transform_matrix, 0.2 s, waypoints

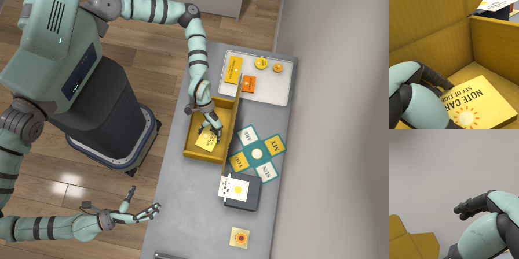R 507 -263 236, 19 97 -13, 95 -15 27, 81, tips 13 -10 103, 18 89 104, 3 90 105. L 581 51 16, 0 -54 -84, -100 1 0, 46, tips 13 0 105, 13 -79 107, 6 -38 53. Base. Camera 681 -266 1280, -12 24 -96, 89 45 0
right matrix: -0.244 0.950 0.195 0.507 0.173 -0.155 0.973 -0.263 0.954 0.271 -0.127 0.236; gripper: 0.081; thumb: 0.013 -0.010 0.103; index: 0.018 0.089 0.104; middle: 0.003 0.090 0.105
left matrix: -0.008 -1.000 -0.003 0.581 -0.841 0.008 -0.540 0.051 0.540 -0.002 -0.842 0.016; gripper: 0.046; thumb: 0.013 0.000 0.105; index: 0.013 -0.079 0.107; middle: 0.006 -0.038 0.053
base: 0.000 0.000 0.000

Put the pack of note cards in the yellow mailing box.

right matrix: -0.247 0.948 0.202 0.507 0.166 -0.165 0.972 -0.263 0.955 0.273 -0.116 0.236
left matrix: -0.007 -1.000 -0.002 0.580 -0.842 0.007 -0.540 0.051 0.540 -0.002 -0.842 0.013; gripper: 0.031; thumb: 0.013 -0.006 0.105; index: 0.014 -0.073 0.108
